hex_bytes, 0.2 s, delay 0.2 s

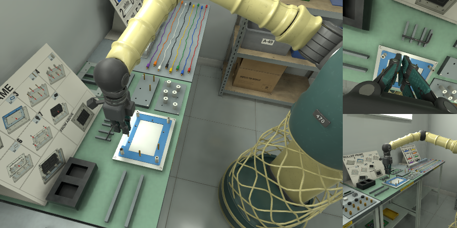R -125 609 428, 1 100 1, 22 -1 98, 5. Base. Camera 1568, 5 77 63, 100 -6 0

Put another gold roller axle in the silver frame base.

7FD803832800800800FFF800800800
